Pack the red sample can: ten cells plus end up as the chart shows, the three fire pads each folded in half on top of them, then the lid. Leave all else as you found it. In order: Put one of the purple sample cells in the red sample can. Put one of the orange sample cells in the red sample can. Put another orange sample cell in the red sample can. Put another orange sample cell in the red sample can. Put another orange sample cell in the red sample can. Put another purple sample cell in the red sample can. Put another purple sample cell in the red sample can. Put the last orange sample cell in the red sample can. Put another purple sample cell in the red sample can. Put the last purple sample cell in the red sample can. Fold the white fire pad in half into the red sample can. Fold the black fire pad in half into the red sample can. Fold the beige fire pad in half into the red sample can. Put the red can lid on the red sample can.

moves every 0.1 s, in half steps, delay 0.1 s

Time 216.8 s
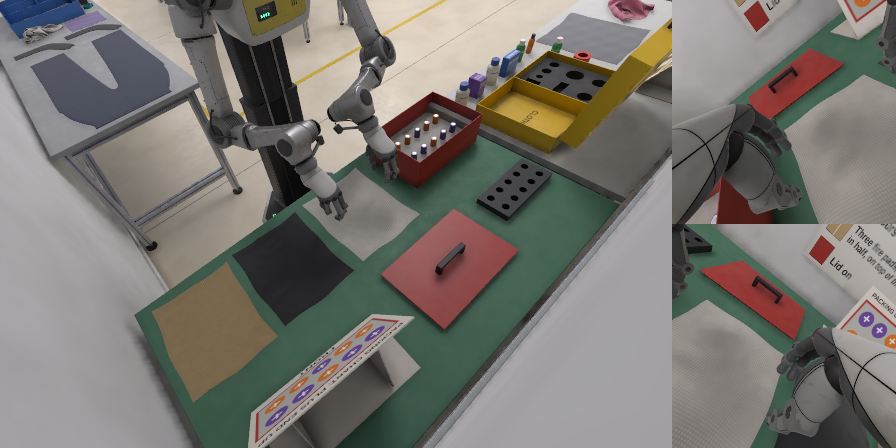C552 R474703418500600501566500425049t513518634i526584636m506583635r489543571e388672487 L512703452500600501434499575048t513481634i526417636m507417635r489457571e517660557

R498558504499502498500 L501558502
R498552504 L499552503498502501500
R498538504 L499538503
R499524503 L499524503
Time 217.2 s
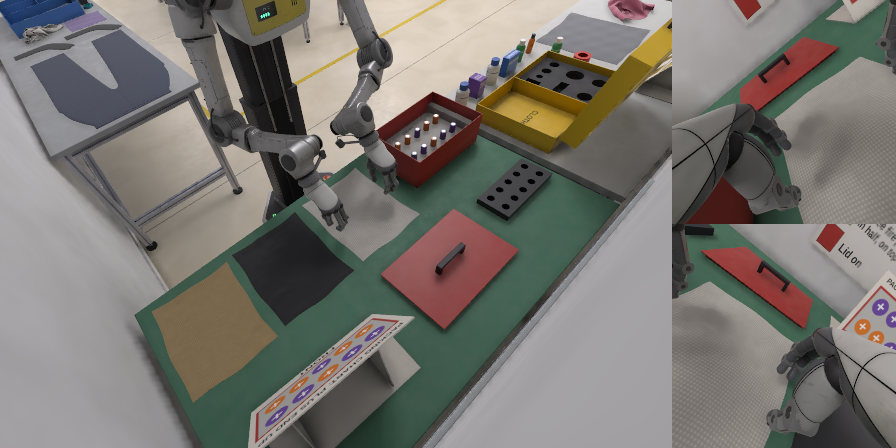C552 R473716418500600501566500425049t513518634i526584636m506583635r489543571e388673491 L512716452500600500434499575049t513482634i526417636m507416635r489457571e515661558

R499514503 L499514503
R499510503 L499510503
R498508501 L501508502
R500508500 L501508502
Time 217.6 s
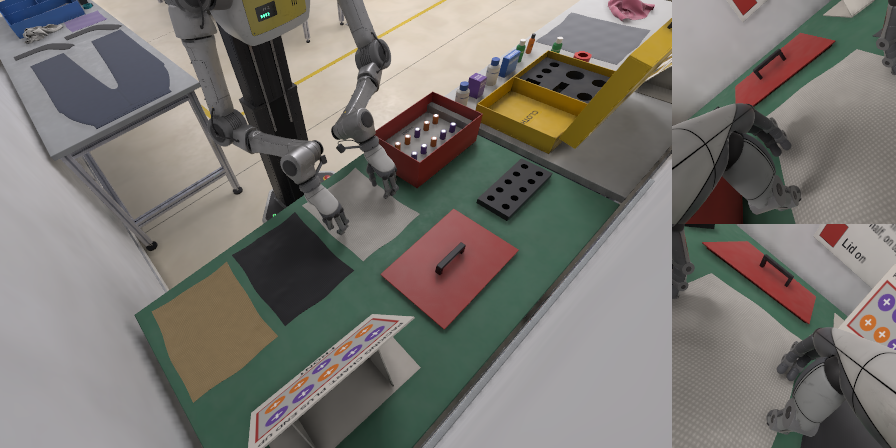C552 R473720418500600500566500425049t513518634i526584636m506583635r489543571e388673492 L512720452500600500434500575049t513482634i526417636m507416635r489457571e514662558

R501508502e499498489 L499508503
R501506502e494496485 L499508503
R499504503e496496489
R499500503
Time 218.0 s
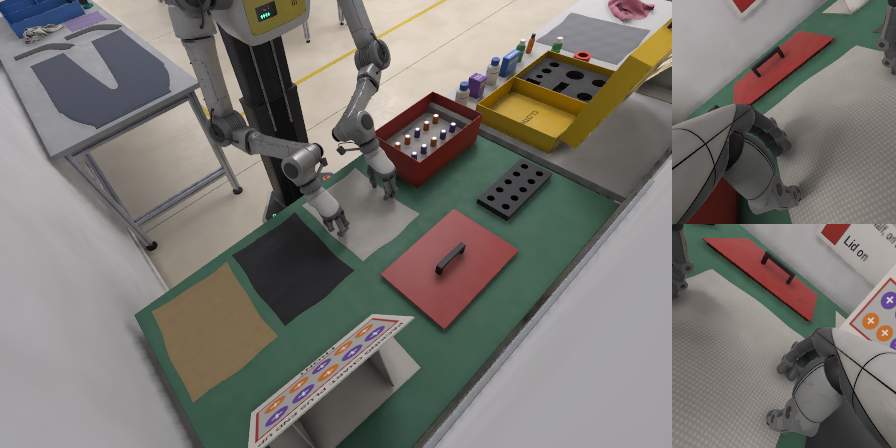C552 R473723418500600500566500425049t513518634i526584636m506583635r489543571e387673490 L512722452500600500434500575049t513482634i526417636m507416635r489457571e513662558

hold
hold
R499500503 L499502503
R499502503 L499504503
R499502503
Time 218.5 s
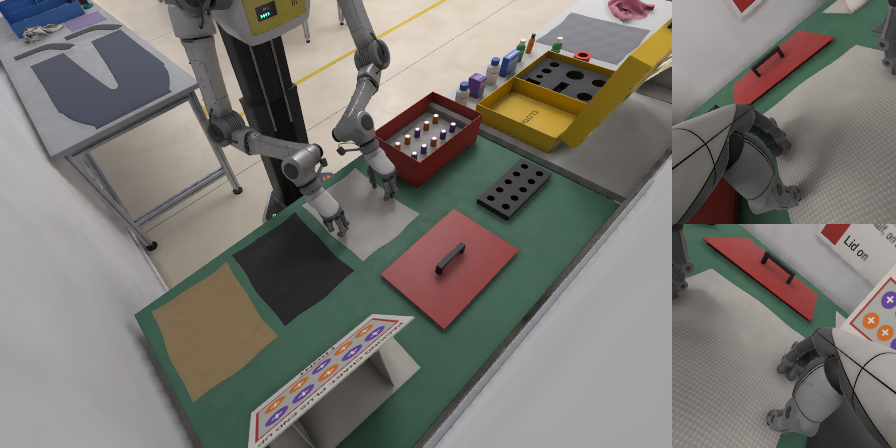C552 R473723418500600500566500425049t513518634i526584636m506583635r489543571e386673490 L512723452500600500434500575049t513482634i526417635m507416635r489457571e513662558

hold
Rt500499500
Rm501500501
Rt500502500i500498500m501499501 Lt500498501i500502500m500501501
Rt501505500i500495500m500495500 Lt501495500i500505500m500504500
Ri500495500 Lm500505500
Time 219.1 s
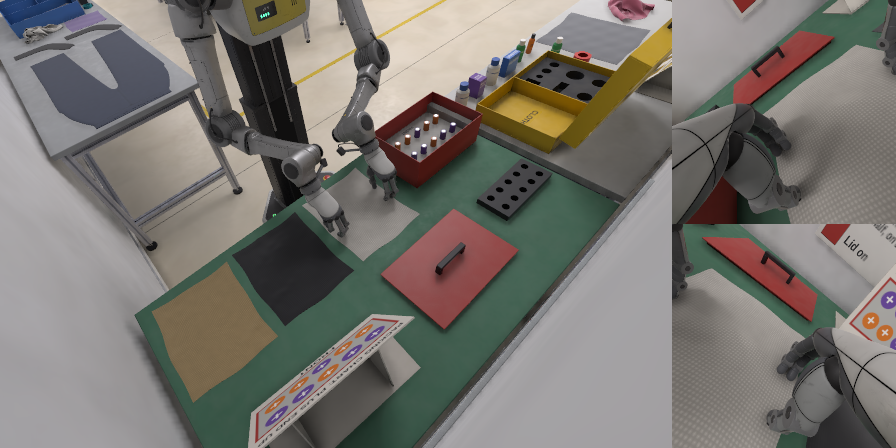C552 R473723418501600500566500425047t513520634i526582636m507583635r489543571e386673490 L512723452500600499434500575047t513481634i526418636m507417635r489457571e513662558

Rt501505500i500495500m500495500 Lt501495500i500505500m500505500
Ri500495500m500499500 L499502503t501496500i500505500m500505500
Rt501505500i500495500 Li500506500m500501500
Rt501505500i500494500 Lt501497500i500506500
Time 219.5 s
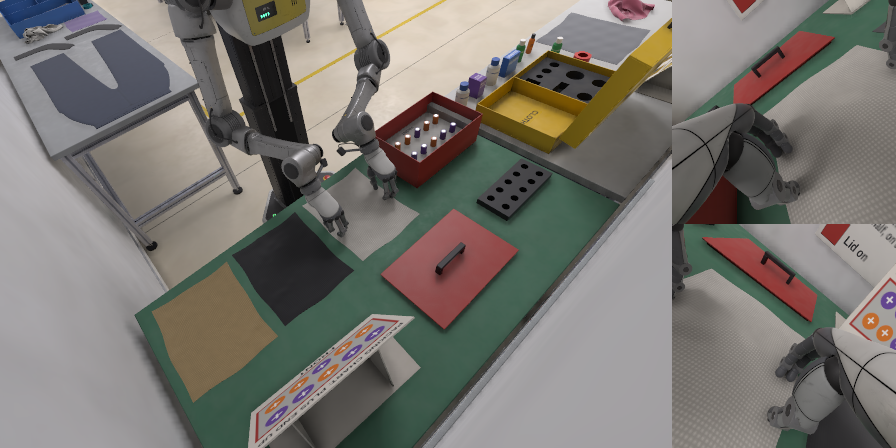C552 R473723418501600500566500425040t514522634i526575636m507582635r489543571e386673490 L512723451500600499434500575037t514475634i526425636m507418636r489457571e513662558

Rt501505500i500494500 Lt501497500i500506500
Rt501506500i500494500 Lt501497500i500506500
Rt501507500i500494500m500499500 Lt501497500i500507499
Ri500494500 Lt501497500i499503499
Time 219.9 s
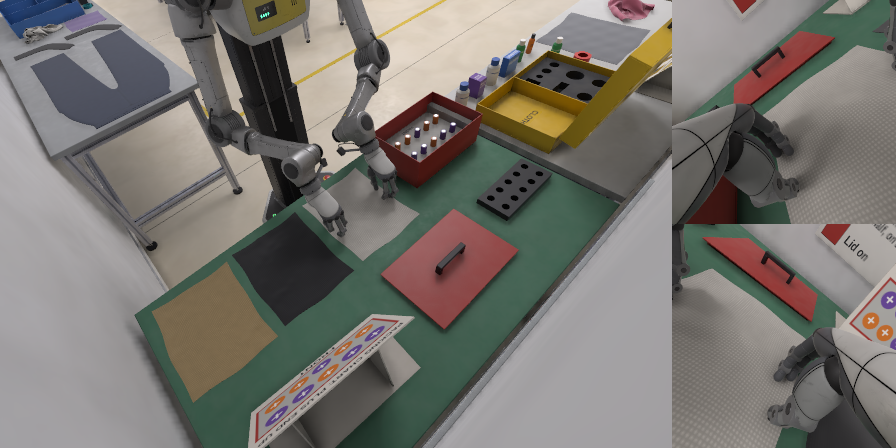C552 R473723418500600500566500425035t514524635i526568636m507583635r489543571e386673490 L512723451500600499434501575032t515472634i526428636m507418635r489457571e513662558

Rt500502499i500494500 Lt500497500
Ri500494500 Lt500497500
Ri500494500 Lt500497500
Ri500493500 Lt500497500
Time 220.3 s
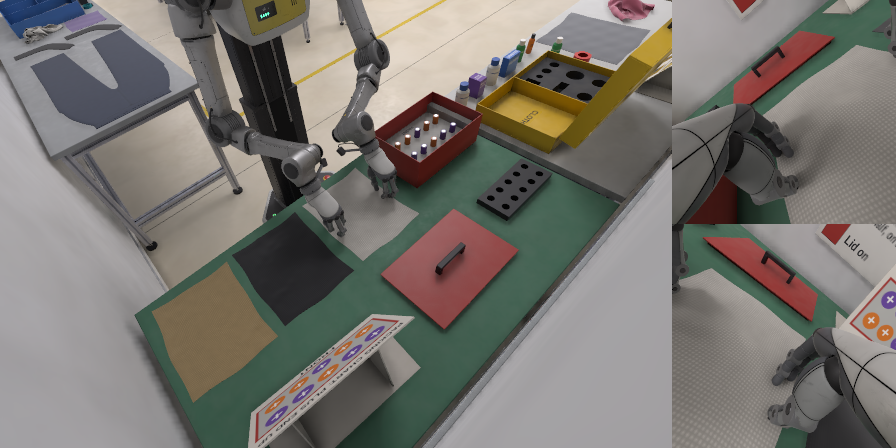C552 R473723418500600500566500425031t514525634i526562636m507582635r489543571e386673490 L512723451500600499434500575029t515469634i525430635m507418635r489457571e513662558

Ri499493499 Lt501497500
Rt500502500i499496499m500499500 Lt501496500
Rt501517496i497491496m500492498r500500498
Rt503531490i496484493m500484495r500500497 Lt501496500
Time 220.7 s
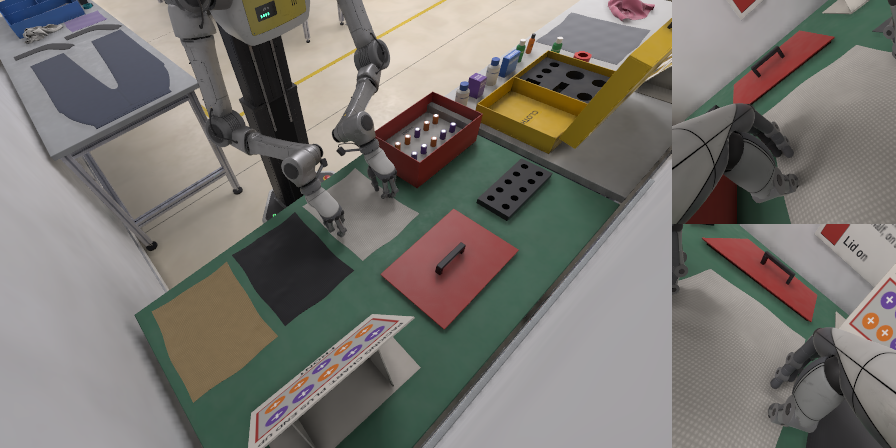C552 R473723418501600500566500425023t515529634i525557636m507580635r489543571e386673490 L512723452500600500434500575027t516468635i525430635m507417635r489457571e513662558

Rt504539484i495480490m499480493r500500497 Lt501495500
Rt503529487i496484492m499485495r500500497
Rt502526488i495481492m500491498r500500497 Lt501494499
Rt502525488i493479491r500500497 Lt501493499
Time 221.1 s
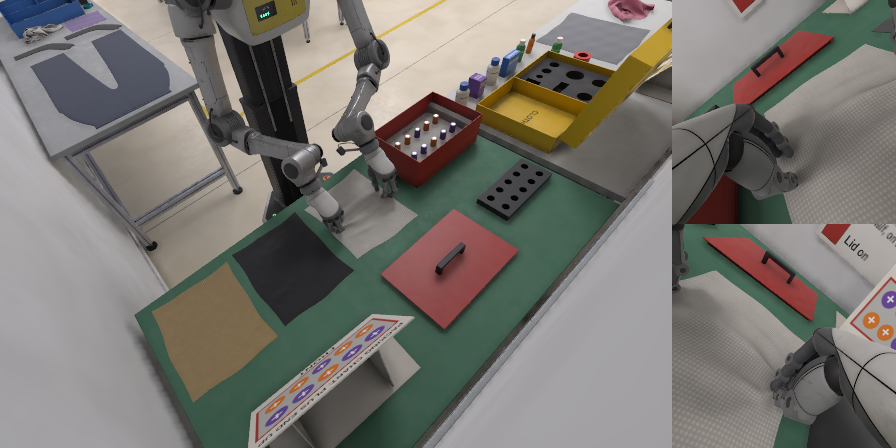C552 R473723418501600500566500425000t518545630i526554635m506561629r489543567e386673490 L512723452500600500434500575025t516466635i525430635m507418635r489457571e513662558

Rt502526487i493479490m500495499r500501497 Lt501497499
Rt502524488m500495499r500501497 Lt502482494i499507498m500508498r500500499
Rt502525487m499494499r500501497 Lt504468486i498514495m499515495r500500497
Rt502526487r500501497 Lt505461480i498518493m499519493
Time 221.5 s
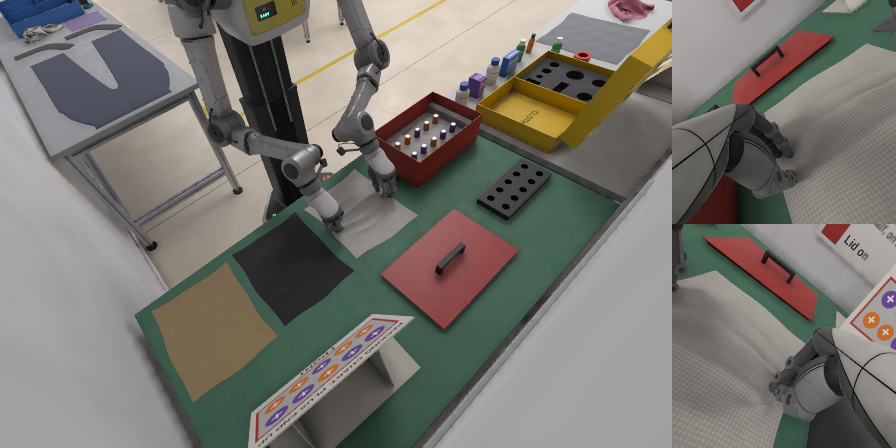C552 R473723418500600500566500425000t519549630i527552635m506556629r489544563e386673490 L512723452500600500434500575002t519450630i524437633m507425633r489457570e513662558

Rt502526487m500496499 Lt502476486m499513495r500500497
Rt503526486m500496498r500501498 Lt501481489i498514495m500506498r500500497
Rt503526486r500502499 Lt496518508i500497502m501491506r500500503
Rt503526485m500496498 Lt497515508i500499502m501494507
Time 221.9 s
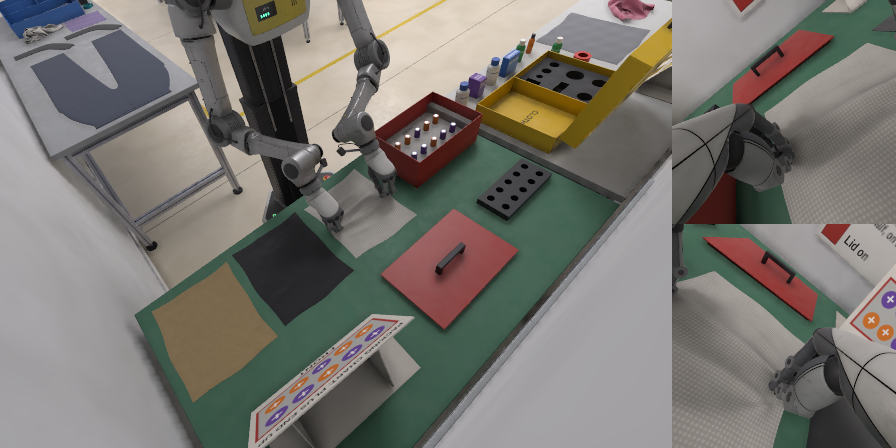C552 R473723418501600500566500425000t519551630i527554636m506554629r489546561e386673490 L512723452500600500434500575000t520443627i525435634m506437629r489457567e513662558

Rt503526485 Lt498511506i501500501m501496505
Rt503525485 Lt500501502i501502501m500503501
Rt503526485 Lt500497500i500503500m500505500
R501498502t503526485 L499498503t501496500i500504500
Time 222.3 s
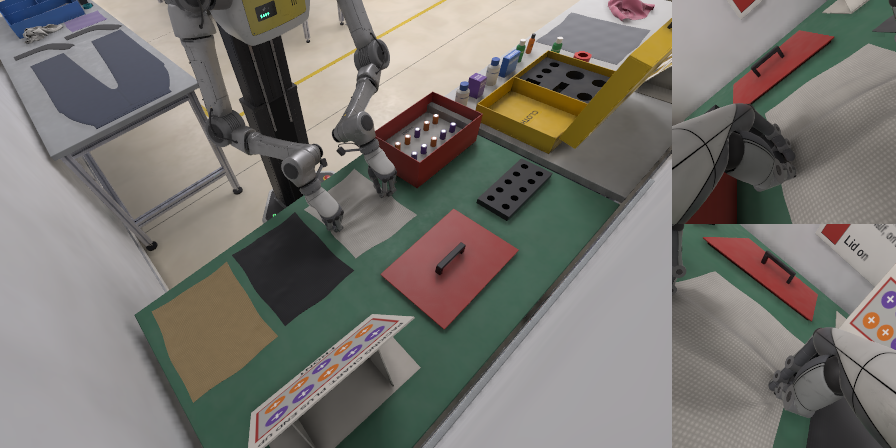C552 R473723418501600500566500425000t519551630i528554636m506554629r489547560e386673490 L512723452500600500434500575005t517456634i526437635m507432635r489457571e513662558

Rt503526485 Lt501495500i500505500m500505500
Rt502525486 L501500502m500505500
Rt502525486 Li500505500m500505500
Rt502525486 Li500506500m500506500
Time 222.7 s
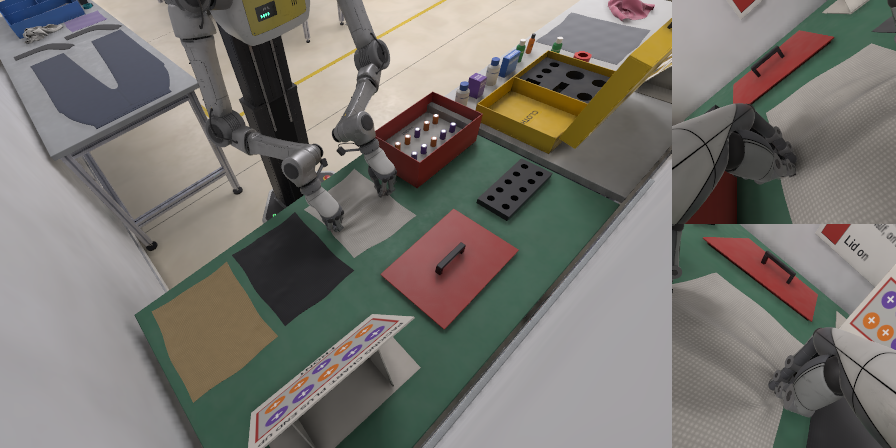C552 R473723418500600500566500425000t519552630i528554636m506552628r489547560e386673490 L512723451500600500434500575000t518453635i526441636m507438636r489457571e513662558

Rt502525485 Li500506500m500506500
R499498503t502525485 L499498503i499507498m500506499
R498492501t502525485 L499492503m500506499
R498484501t502525485 L499486503t501492497m499504498
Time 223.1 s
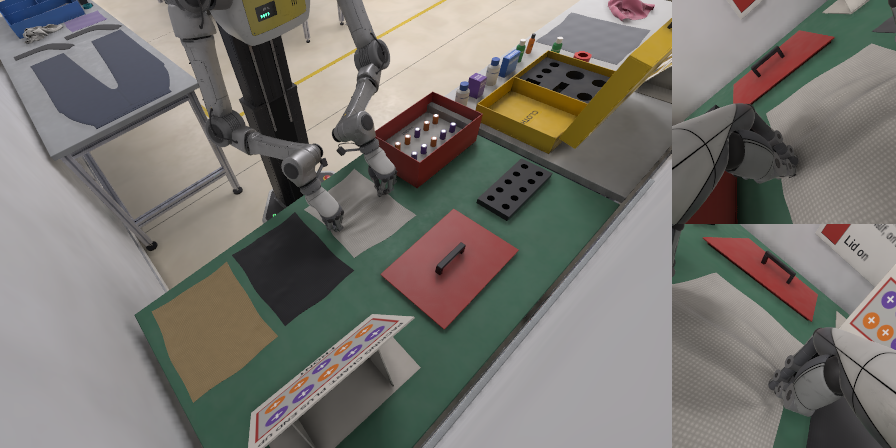C552 R473723418500600500566500425000t519552630i528555636m506552628r489547560e386673490 L512723452500600500434500575000t518454636i527445636m507444636r489457571e513662558

R499478503t502525485 L499482503t503475490i496512496m499509495r500500498
R499476503t502525485m500498499 L501480502t505461480i494519492m498515490r500500497
R499478503t502525485 L501478502t506458477i493522490m498517489r500500497
R501478502t502525485 L501478502t499503500i499501499m500497501r500500497
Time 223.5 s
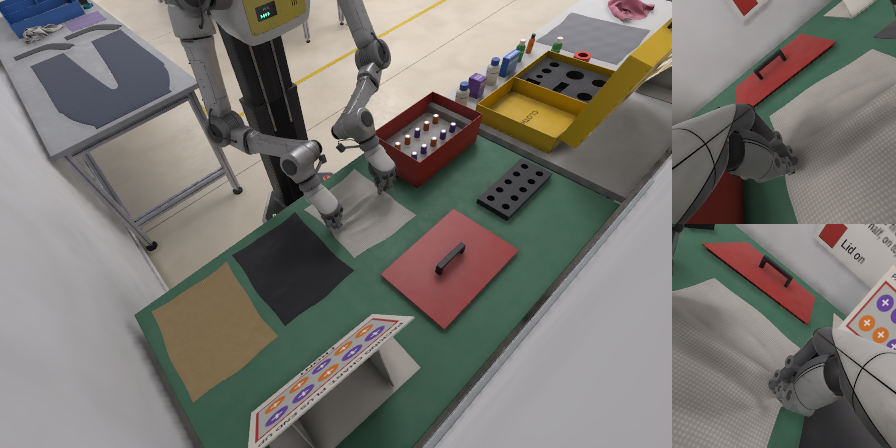C552 R473719418500600500566500425000t519552630i528555636m506552628r489547560e386673490 L512719452500600500434500575000t519449634i526443637m506450632r489457569e514662558

R501478502t502525485 L498482501i500503499r500499499
R498482501t502525485i491479489 L498486501m501489507r500500501
Rt502525486i492481490 L499490503t500495498i498508497m500496503r500500501
Rt502521489i493483492m500500501r500501498 Lt500492497i497509497m500498502r500500497
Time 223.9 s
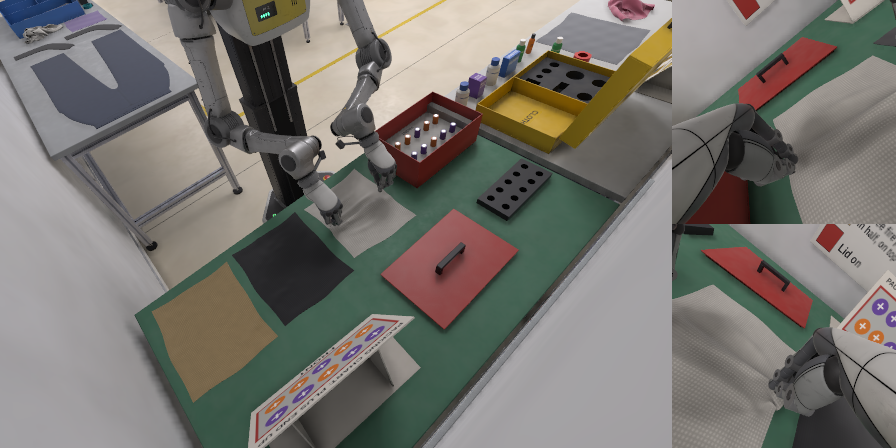C552 R473715418501600500566500425000t519553630i528556636m506552628r489547560e386672489 L512716452500600500434500575000t518451634i527442637m506452632r489456568e514662558

Rt502511493i495487494m500504502 Lt500496499i498507498m500496502r500500497
R501498502t501503497i497489496m500507504r500501498 Lt500501500i499504499m500494503r500500497
Rt499495500i500493498m500510505r500501498 Lt499504501i499503499m500493504r500499499
Rt498489503i499498500m500511506r500501499 Lt499504500i499502499r500499502
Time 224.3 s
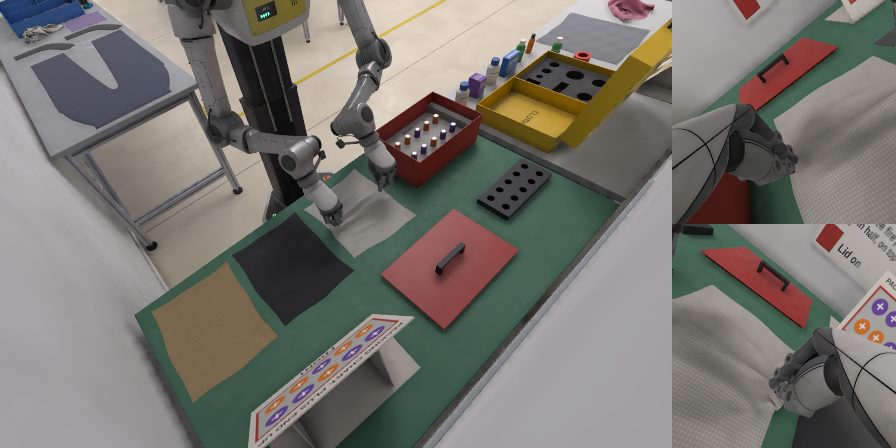C552 R473715418500600500566500425000t519551630i528556636m506557631r489548558e386672489 L512716452500600500434500575000t518451634i527442637m506452632r489456564e514662558

Ri499499500m500508503r500499502 Lt500503500i499503499m500493503r500500504
Rt498489503i500502501m500501502r500496513 Lt500502500r500501504
Rt499495502i500501501m500496501 Lt500499499i499504498m500495502
Lr500500499
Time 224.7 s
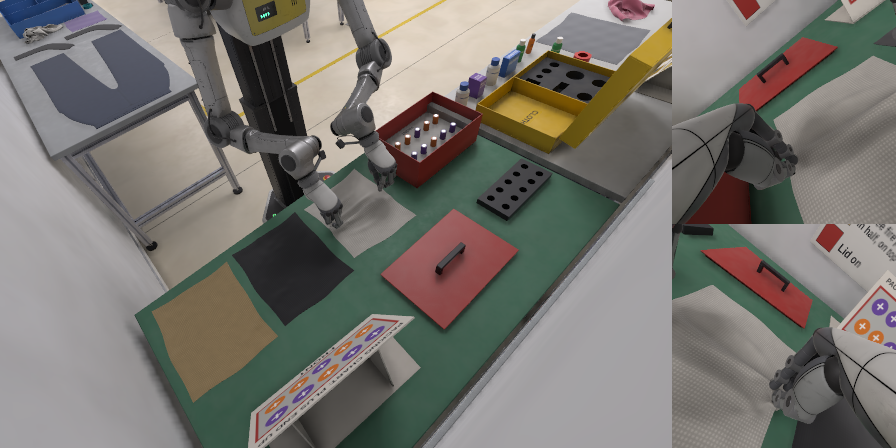C552 R473715418500600500566500425004t517540633i527556636m506564635r489544566e386672489 L512716452500600500434500575000t518453634i526443636m506448634r489456568e514662558

Ri500499500m500494500 Lm500499501r500499498
Rt500499500i500506500m500502499 Li500502500
Rt499496500i500510500m500506499 Lt498509502i501492502m500489503
Rt499492500i500515501m500511500 Lt495532503i502472503m501471504r500501503
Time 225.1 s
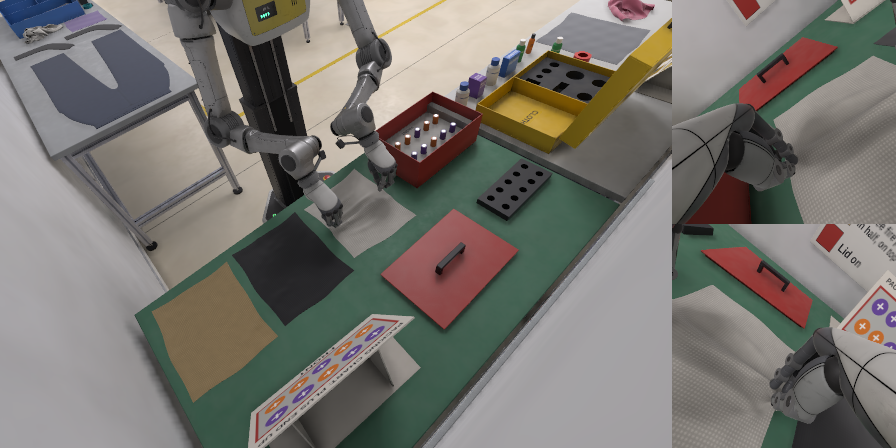C552 R473715418500600500566500425005t517538634i527558636m506560635r489544571e386672489 L512716452500600500434500575000t518453633i527443636m506447634r489455567e514662558

Rt498490501i499513500m500511501 Lt492547501i500459501m501460502r500501505
Rt498490500i499511499m500511500 Lt494540498i499467499m501462498
Rt498490501i499510499m500511500 Li498478497m500476497
Rt498490500i500510499m500511500 Lt499508498
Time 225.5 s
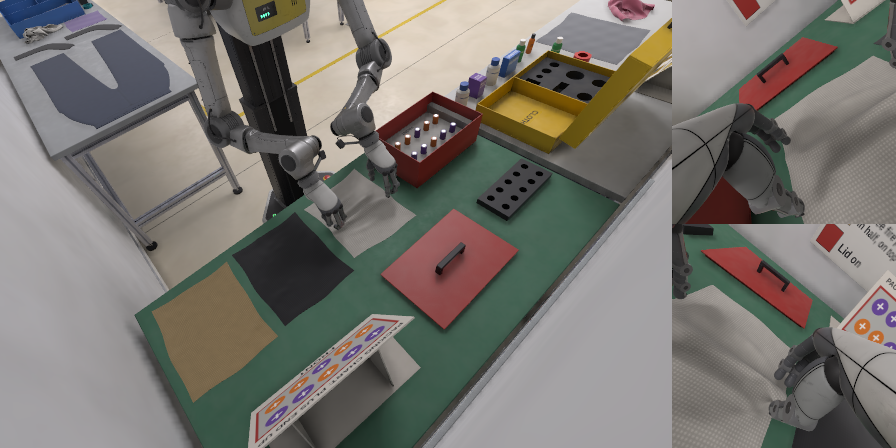C552 R473715418500600500566500425034t514526634i526576636m506576635r489544571e386672489 L512716452500600500434500575083t510500634i527401637m507400636r489456571e514662558

Rt498489500i500511500m500511500
Rt498489500i500511500m500511500 Li499499499
Rt498489500i500511500m500511500
Rt498489500i500511500m500511500
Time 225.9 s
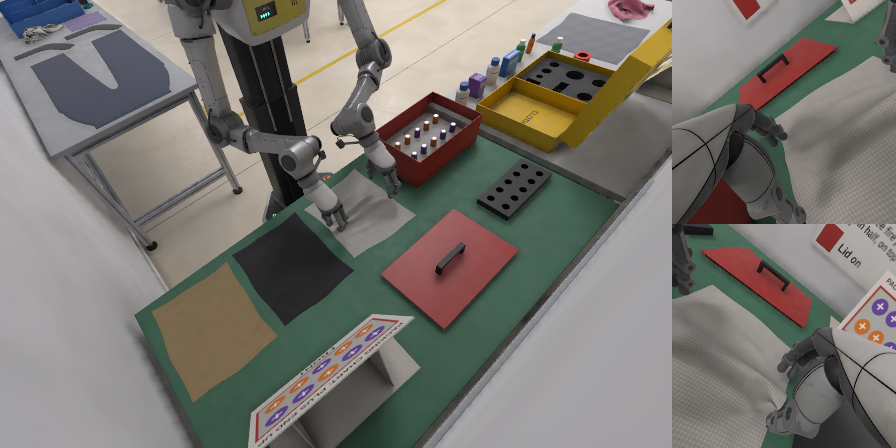C552 R473715418500600500566500425061t512512634i526590636m506590635r489544571e386672489 L512716452500600500434500575089t510502633i526396636m506396635r489456571e514662558

Rt498489500i500511500m500511500
Rt498489499i500510500m500510500
hold
hold
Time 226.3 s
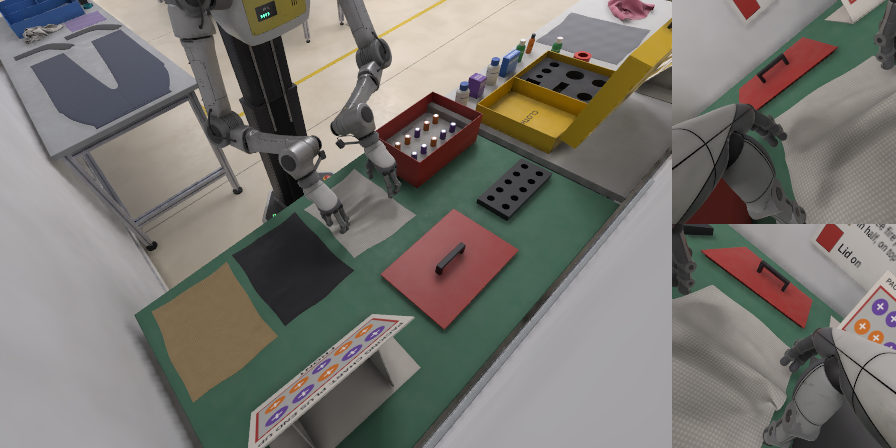C552 R473715418500600500566500425087t510499634i526603636m506603636r489544571e386672489 L512716452500600500434500575089t510502633i526396636m506396635r489456571e514662558

Rt500499500
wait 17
R500502504 L498502501
R500504504 L497506499
R501508506 L496506500
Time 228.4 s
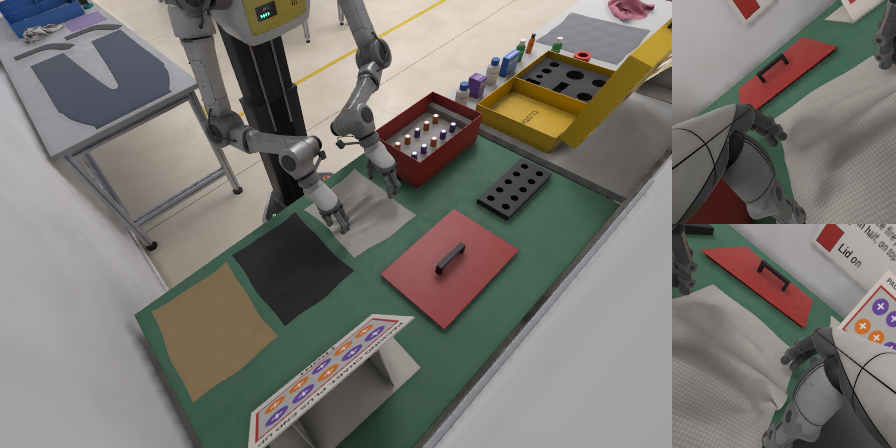C552 R473716418500600500566500425089t510498634i526603636m506603636r489544571e386672489 L512717451500600500434500575089t510502633i526396636m506396635r489456571e514662558

R501508506 L496506500
R501508506 L496510500
R503508505 L497510499
R503510505 L498510501
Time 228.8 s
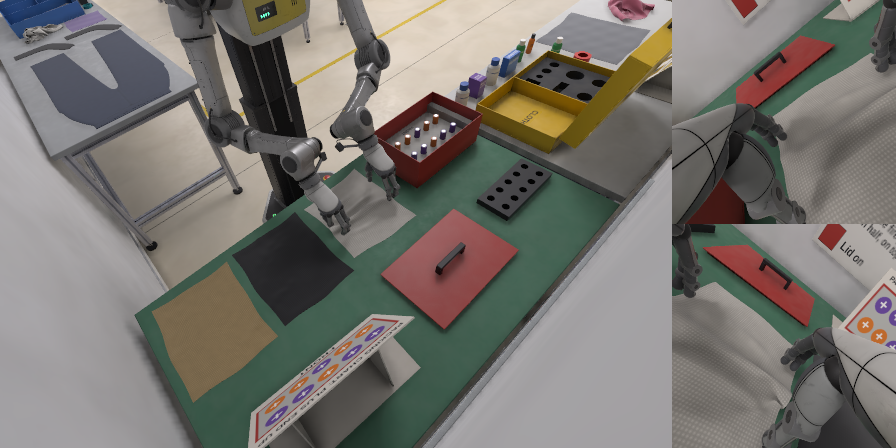C552 R473718419500600500566500425089t510498634i526603636m506603636r489544571e386673490 L511718451500600500434500575089t510502633i526396636m506396635r489456571e513662557

R500510504 L498508501
R500508504 L498508501
R500508504 L498508501
R500508504 L498510501
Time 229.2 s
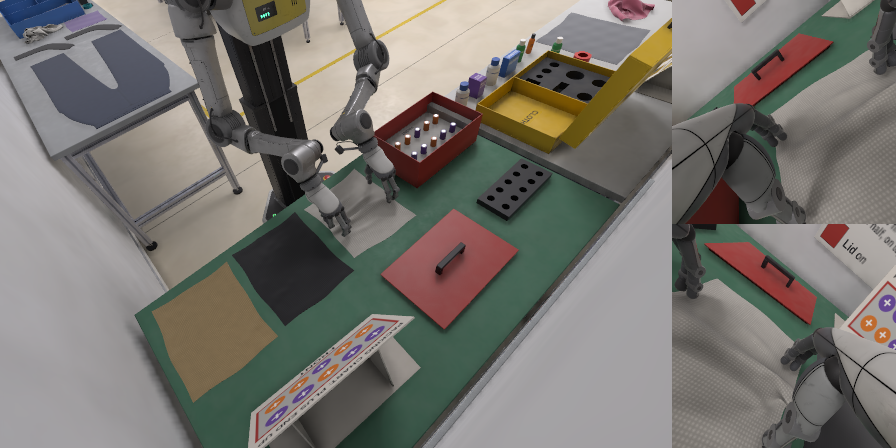C552 R474720419500600500566500425089t510498634i526603636m506603636r489544571e386673491 L511721451500600500434500575089t510502633i526396636m506396635r489456571e512662557

R499510503 L498510501
R501510502 L499510503
R501508502 L499508503
hold
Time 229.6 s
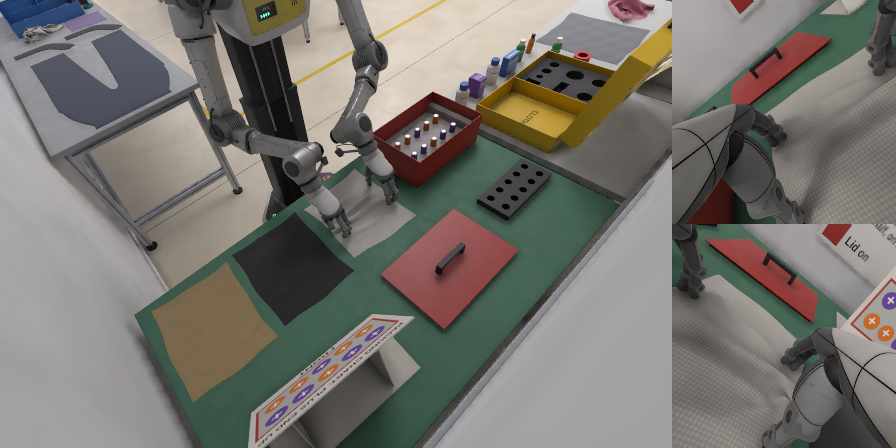C552 R474723420500600500566500425089t510498634i526603636m506603636r489544571e387673491 L511723450500600500434500575089t510502633i526396636m506396635r489456571e511662557

L500504504
Lm501500501
Rm501501500
Rt500501500i500499500m501499500 Lt501497501i500501500m501502501
Rt501505500i500496500m500495500 Lt501493500i500504500m500505500
R501500502t501508500i500493500m500492500 Lt502490500i500508500m500509500
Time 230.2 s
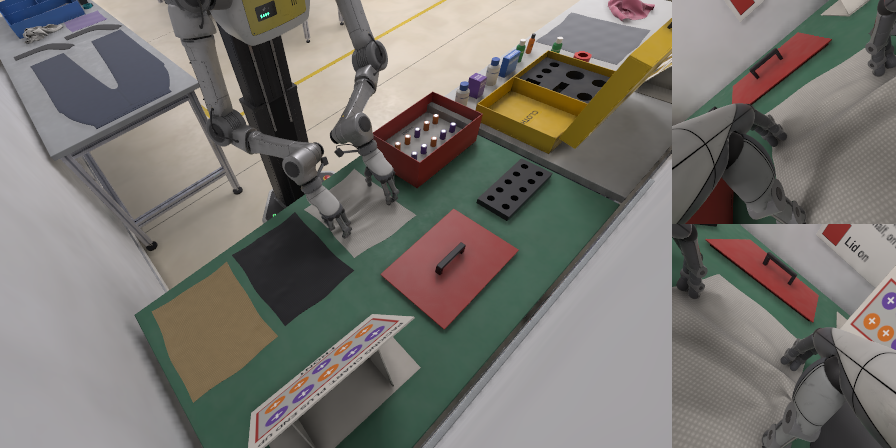C552 R474723420501600500566500425088t510498634i526603636m507603635r489544571e387673491 L511723450500600499434501575089t510502633i526397636m507396635r489456571e511662557

Rt502510500i500490500m500489500 Lt502489500i500510500m500512500
Rt502511500i500489500m500488500 Lt502489501i500511500m500501501
R498500504t502511500i500489500m500488500 Lt502489501i500511500
Rt502511500i500489500m500488500 Lt502489500i500511500m500499500
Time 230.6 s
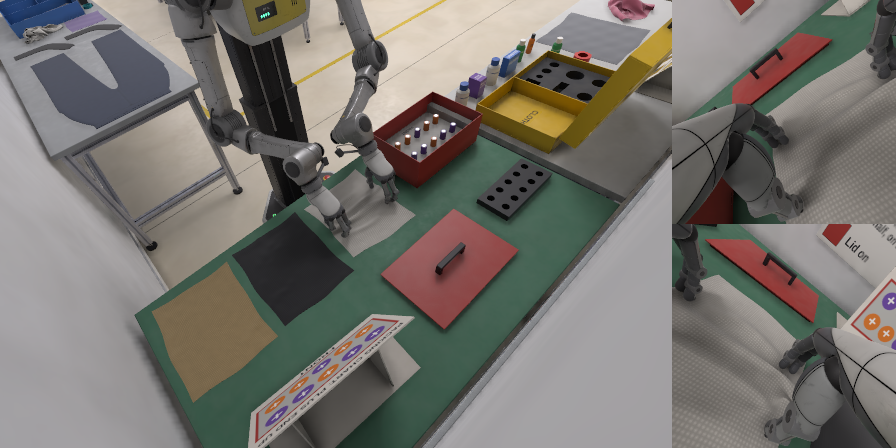C552 R474723419501600500566500425068t512509634i526592636m507595635r489544571e387673491 L511723450500600499434501575071t512491634i526407636m507399635r489456571e511662557

Rt502510500i500490500m500488500 Li500511500
Rt500502500i500495500m500489500 Lt501491500i500505500
Rt500502500i500496500m500494500 Lt500497500i500502500
Rt500502501m500499500 Lt500489498i499508499m500509500r500500499
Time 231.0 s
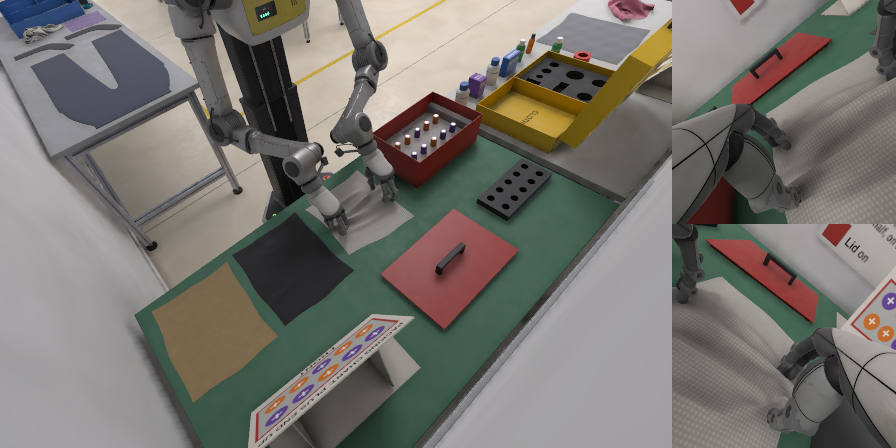C552 R474723420501600500566499425046t514520634i526580636m507584636r489544571e387673491 L511723450500600499434501575058t513482634i526417636m507398635r489456571e511662557

Rt500503500 Lt502473494i499516497m500517499r500500497
Rt501511498i499493499m500492498r500500499 Lt504461487i498524494m500524497
Rt502524494i498487497m499484496r500500497 Lt503467488i498521494m499523496r500500497
Rt502524494i499486497m499484496 Lt500482493i499514497m499517497r500500497
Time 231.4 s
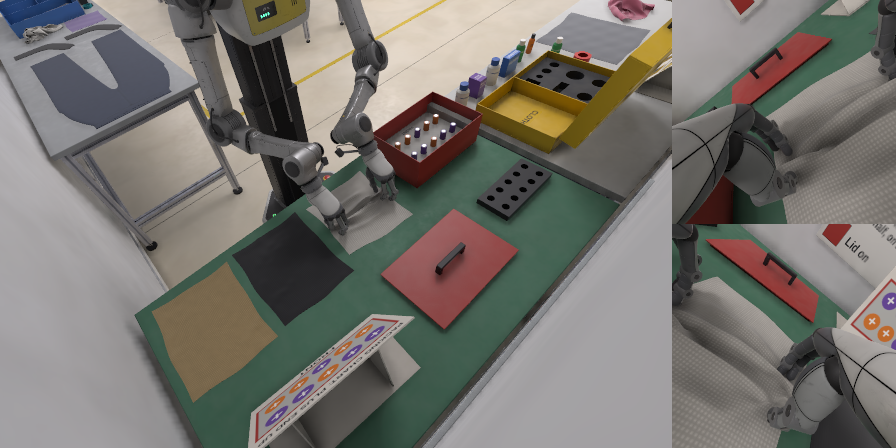C552 R474723420501600500566500425041t514523634i526577636m507583635r489544571e387673491 L511723450500600499434501575021t518459629i524432633m507410634r489456569e511662557

Rt500513497i499492498m500491498r500500497 Lt498496501i500508500m500506500r500500497
Rt498499501i500498500m500498501r500500497 Lt498502503i500506501m500499502r500500497
Rt498493503i500500501r500500497 Lt497505503m501497502r500499497
Rt498492503i501501502m500501502r500501497 Lt498506504i500505500r500499497
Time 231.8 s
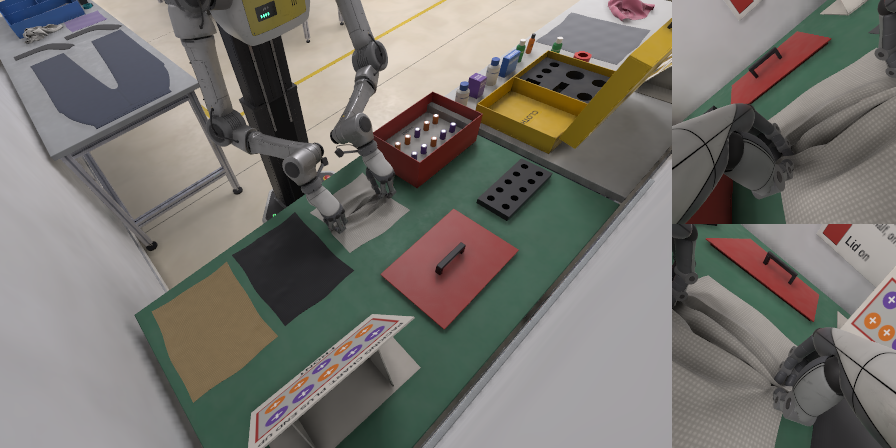C552 R474723420500600500566500425008t518543630i524565633m506568632r489544567e387673491 L511723450500600500434500575003t519451628i525437634m506425633r489456566e511662557

Rt498494502r500501497 Lt498507503i500504500m500498501r500499497
Rt499496501 Lt498506502i500502500r500499498
Rt499498501m500500501r500501500 Lt499504501m500499501r500499500
Rr500500502 Lt499503501i500501500m500499501r500500502
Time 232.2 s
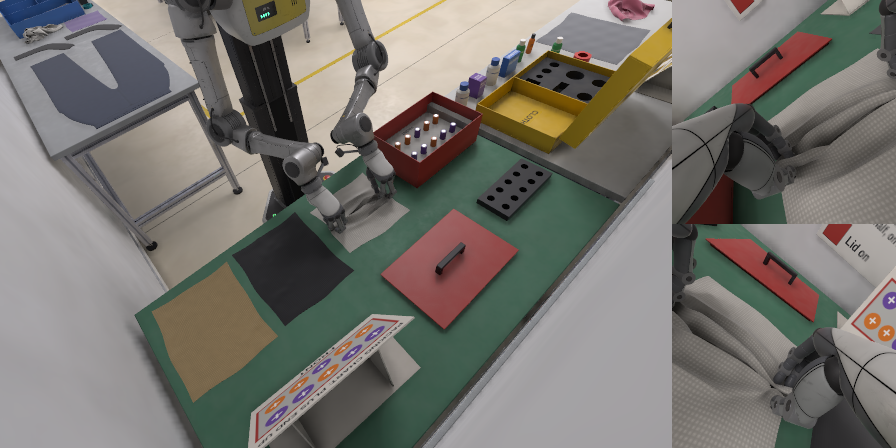C552 R474723420500600500566500425016t516534633i525565635m506569634r489545563e387673491 L511723450500600499434500575011t517459632i525439635m507422634r489455562e511662557

Rt499498501r500500503 Lt499502501r500501503
Rt499500500i500499500m500499500r500499503 Lr500501503
Rt500505499i500497499m500497499 Lt500496499i500503499m500501500
Rt501510497i499494498m500495498r500500499 Lt500490497i499506498m500504499r500499500
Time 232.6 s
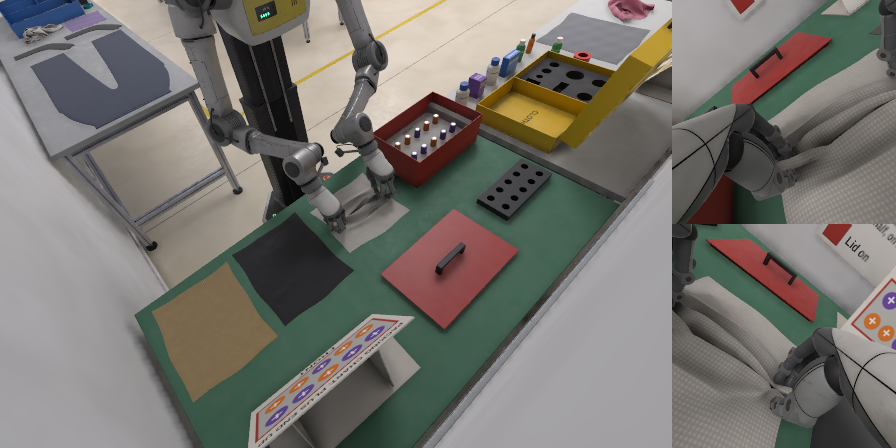C552 R474723420500600500566500425017t516534634i525565635m506568635r489544566e387673491 L511723450500600499434500575014t517462633i525439635m507422635r489456565e511662557

Rt501511497i499494499m500494498r500501497 Lt501489497r500499497
Rt500508498 Lt500493497i499505498m500504499
Rt500505499r500501497 Lt500494498i499506498r500499497
Rt500506499i500496499m500497500r500501497 Lt500494498m500502500
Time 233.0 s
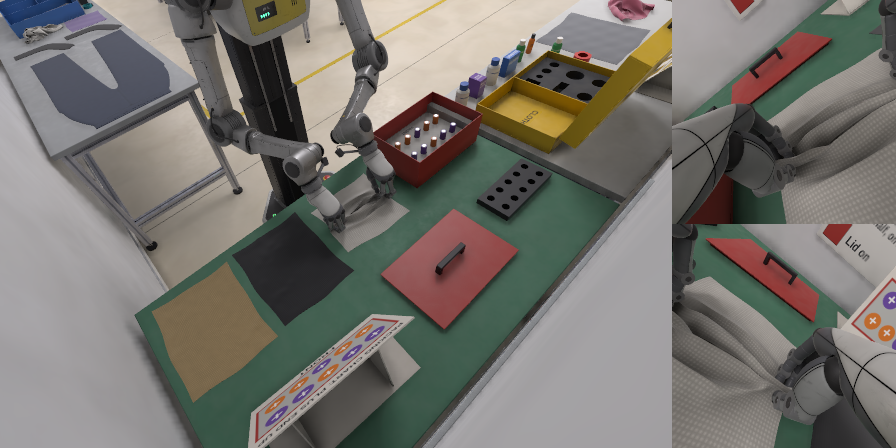C552 R474723420500600500566500425005t517541632i525561634m506564633r489545564e387673491 L511723450500600499434500575006t518456632i525441634m507426634r489455563e511662557

Rt500506498m500496500 Lt500494499r499499498
Rt500507498i500495499m500496499r500501498 Lt500494498
Rt500507498m500495499 Lt500493498m500502500
Rt500508498i499494499 Lt500493497i499507498
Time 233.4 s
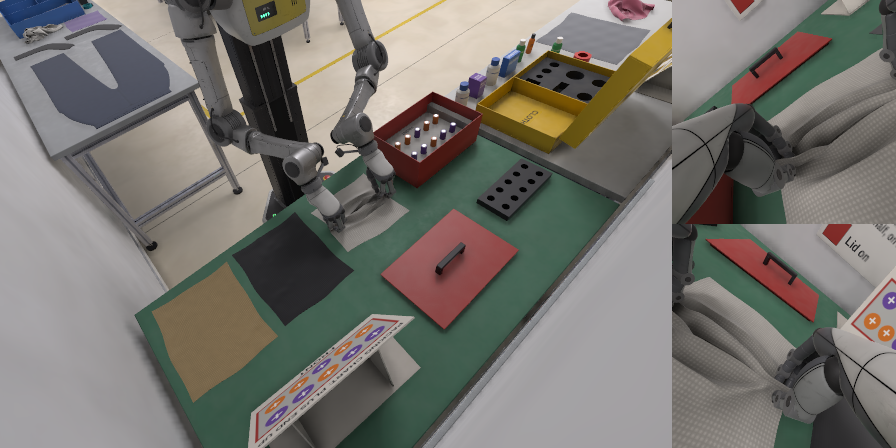C552 R474723420500600500566500425004t517541632i525560635m507563634r489546561e387673491 L511723450500600499434500575005t518455632i526441635m507427634r489453560e511662557

Rt500508497i499494498 Lt500493497
R499496503t500509497i499494498m500495498 L499500503t500493497i498508498
R499492503t500510497i499494498 L498496504t500493498
R499490503t500510497 L498492504t500492498e509494495
R499486503t500510497 L499488503t500492498m500501500
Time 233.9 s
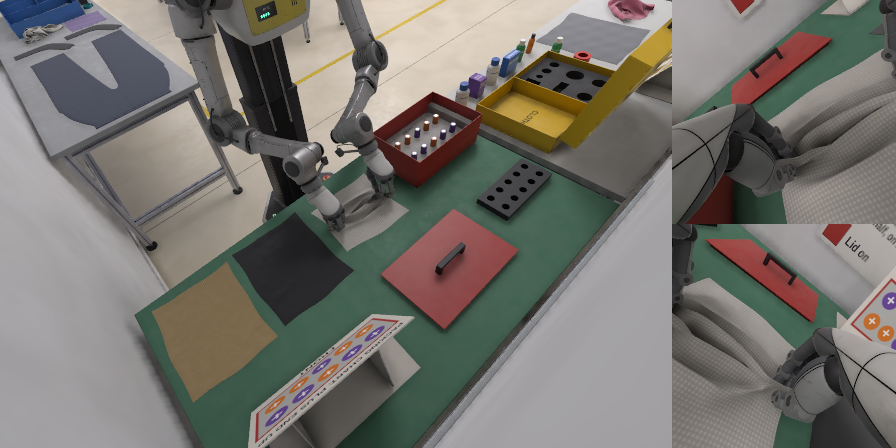C552 R474722420500600500566500425003t517541633i525559635m507561634r489547560e387673491 L511723451500600500434500575004t518456632i525442635m507429634r488453560e512662557

R501484502t500510497i499493498m499495498 L501484502t500491497i499508497m500502499
R501482502t500510497 L500482500t500491497
R498480501t500510497 L498478501t500491497
R498476501t501511497m500494498 L499476503t500491497i498509497
